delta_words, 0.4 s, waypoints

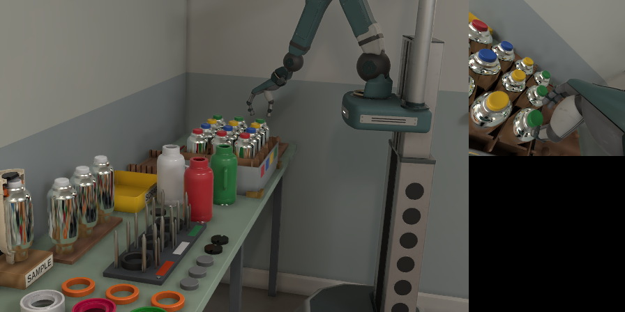R 116 477 2291, -1 100 1, -89 -2 46, 50, tips 15 14 124, 24 78 125, 7 79 125. Base. Camera 689, 1 27 96, 100 -4 0

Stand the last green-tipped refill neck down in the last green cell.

R right 18 up 62 away 21 tipnear 4 cw 4 tipright 6 open 4t500499500i500503500m500501500 B500500500
